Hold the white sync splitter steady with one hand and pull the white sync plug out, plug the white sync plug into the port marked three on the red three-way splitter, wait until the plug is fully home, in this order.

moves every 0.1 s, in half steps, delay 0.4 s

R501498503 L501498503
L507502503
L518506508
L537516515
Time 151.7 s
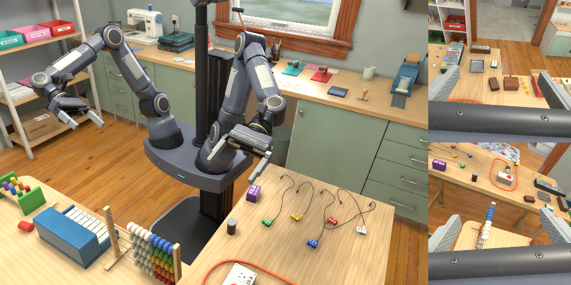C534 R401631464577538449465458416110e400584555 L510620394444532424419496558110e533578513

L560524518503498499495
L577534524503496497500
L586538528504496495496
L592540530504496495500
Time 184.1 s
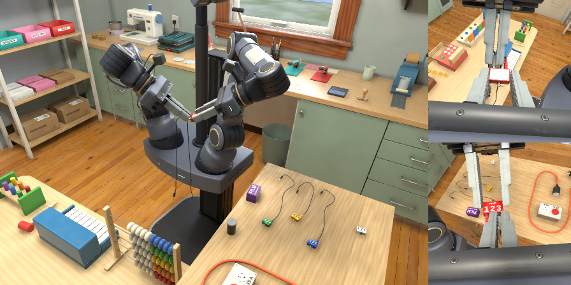C534 R484605434577563489486500401004e426591514 L488604435416553512514500599029e525576506

hold
R506498505
R502498505
R498498505
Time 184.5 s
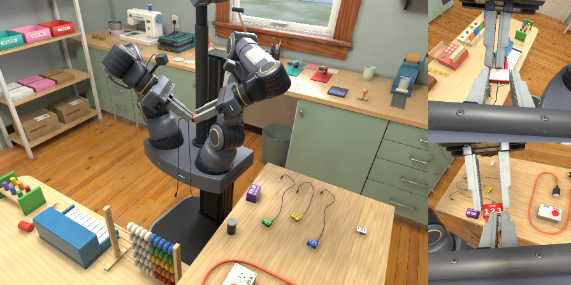C534 R485605433577562489486500401004e426591514 L489604435416553511513500599029e525576506

R493498506
hold
hold
hold
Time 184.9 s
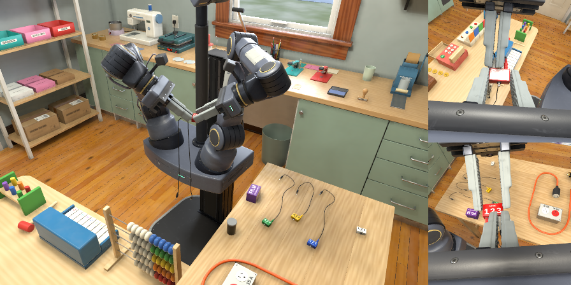C534 R485605433578562489486500401004e426591514 L489604435416553512514500599029e525576506

hold
hold
hold
R499498502500500500510
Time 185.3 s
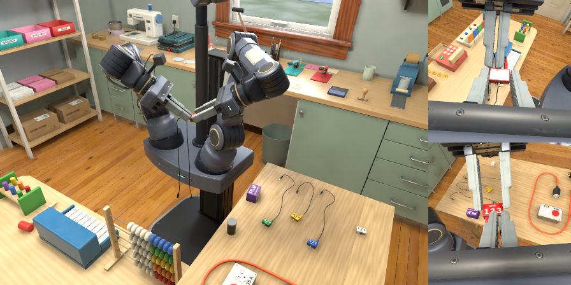C534 R484605434578562489486500401004e425591514 L488604435416553512514500599029e525576506

R501498503500500500506
hold
R501498503
hold
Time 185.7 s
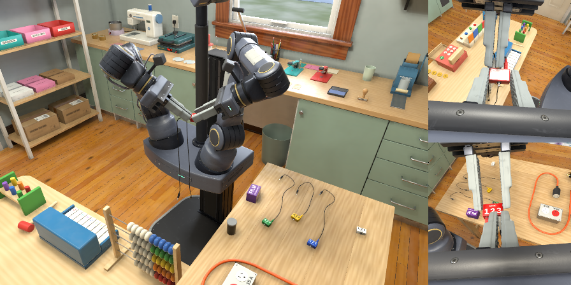C534 R484605434578562489486500401004e425591514 L488604435416553512514500599029e525576506

hold
hold
hold
hold
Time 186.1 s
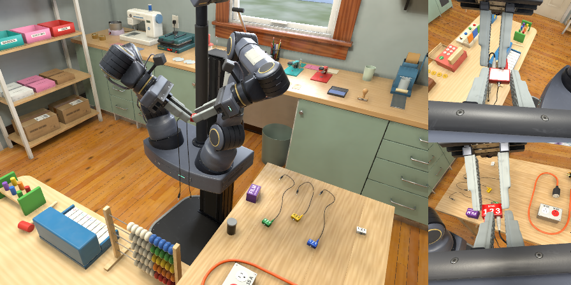C534 R484604433578562489486500401010e426591514 L488604436416553512514500599029e525576506

R494488504
R483478508
R463468514
R446462522500500500515 L501498503
R434460529 L513498501
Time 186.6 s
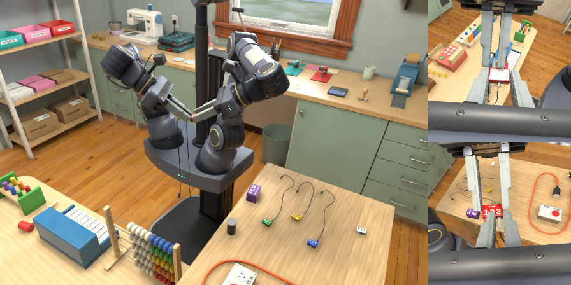C534 R485604433578562489486500401010e426591514 L488604435416553512514500599029e525576506

R431462532500500500530 L529500500
R431462532 L554500492500494500500e495498487
R437468528 L570502486500488500500e497498483
R460480519 L548500491e512500492
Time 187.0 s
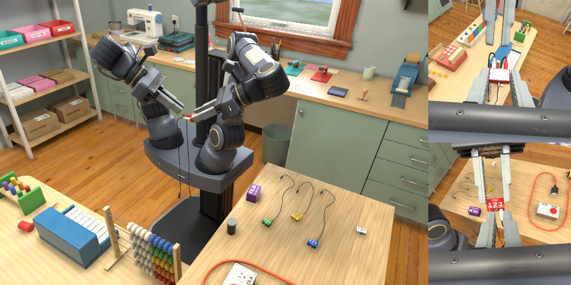C534 R477598436578562489486500401010e423590515 L488604435416553512514500599029e525576506

L516500498e527504503
Le531506510
L501498503500498500500e531506510
Le538508513
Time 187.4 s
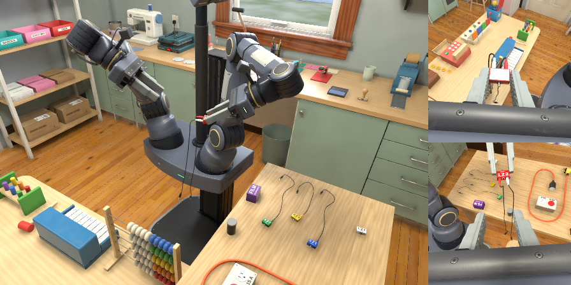C534 R461590442578561489485500401040e417589519 L500605433415552507508500600029e526576503

Le533508509
L498498504e531506505
Le531508505
Le529508504
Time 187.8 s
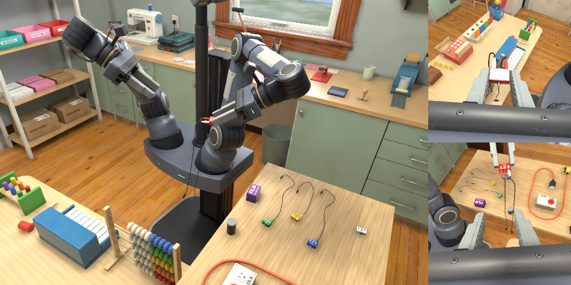C534 R461590442578562489486500401040e417589519 L501605432415553507508499600029e531577504

Le530510502
Le530510502
Le530510502
Le532510501
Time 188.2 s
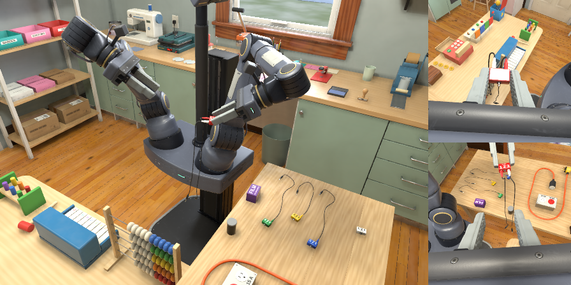C534 R461590442578562489486500401040e417589519 L501605432415552507508499600029e538578506

Le533512500
Le533514500
Le536516499
Le537518497
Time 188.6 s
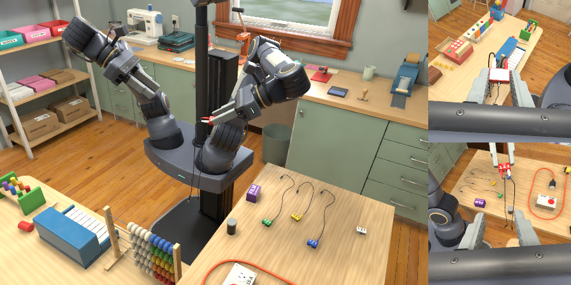C534 R461590442578562489486500401040e417589519 L501605432415553507508499600029e546581506

Le537518495
Le537520495
Le538522493
Le540524490
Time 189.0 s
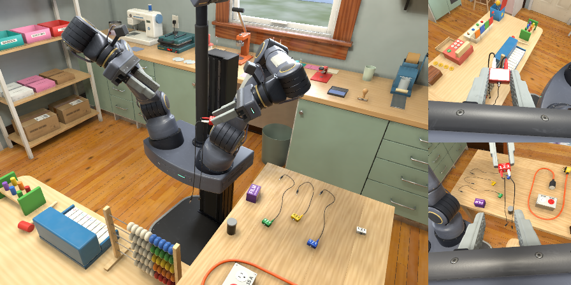C534 R461590442578562489486500401040e417589519 L501605433415553507508499600029e552583506

R498498504500500500515 L503498503e541526488
R490494507 L535498490498490499500e530522502
R482490511 L577498476498476499500e516514518
R484490510 L597498469501470498500e507506523
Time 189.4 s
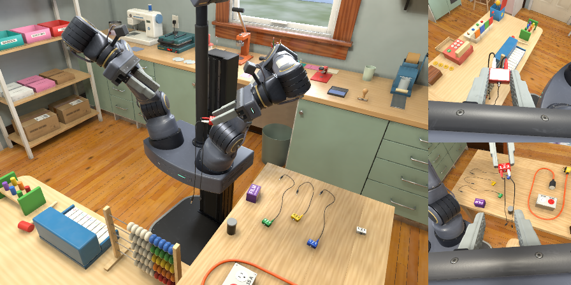C534 R461590442578562489486500401040e417590519 L501605433415552507508499600029e560588505

L603498467501468498500e502502516
L602498465501470498500e499500508
L603498466501470498500e498500499
L603498466499472497500e500498491
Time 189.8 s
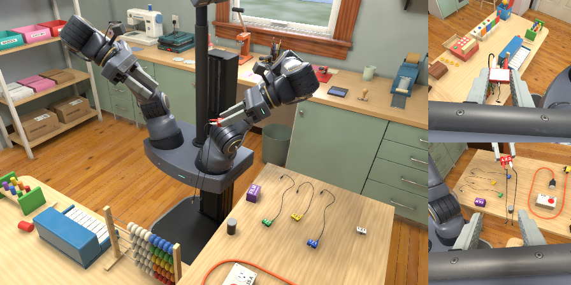C534 R459589443578562489486501401056e416590519 L509605429415553500500500600029e567592505

L601498467498474499500e503500484
L599498466500476500500e507502475
L601498467501476498500e512506468
L601502467499476497500e517514466
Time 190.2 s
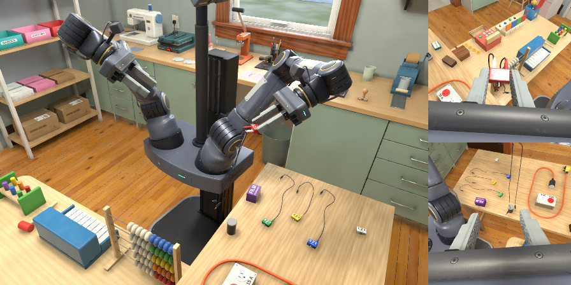C534 R458589443578562489486500401055e416590518 L532605421418553481476499597029e567593507

L602506469499478497500e527522464
L601516471501478498500
L599528475500478500500
L592544480498480499500
